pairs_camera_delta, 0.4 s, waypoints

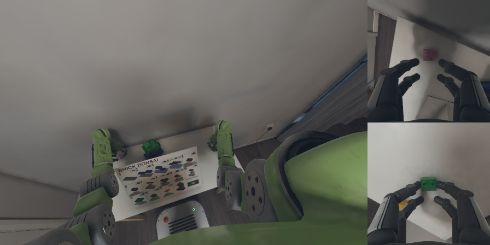R 230 177 970, 0 59 80, -86 -40 30, 28, tips 18 -21 147, 18 22 147, -18 19 147, -18 -19 147. L -433 221 891, 0 59 80, 80 -48 36, 38, tips 18 27 147, 18 -27 147, -18 -27 147, -18 27 147. Base. Camera 909, 0 -59 -81

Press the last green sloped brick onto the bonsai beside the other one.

R: position x=+0 y=+1 z=+0 grip=-18 thumb thumb_x=+0 thumb_y=+29 thumb_z=-15 index index_x=+0 index_y=-40 index_z=-23 middle middle_x=+0 middle_y=-36 middle_z=-21 ring ring_x=+0 ring_y=+36 ring_z=-21 | L: position x=+0 y=+0 z=+0 grip=+1 thumb thumb_x=+0 thumb_y=+0 thumb_z=+0 index index_x=+0 index_y=+0 index_z=+0 middle middle_x=+0 middle_y=+0 middle_z=+0 ring ring_x=+0 ring_y=+1 ring_z=+0 | base forward=+0 left=+0 turn_left=+0.0
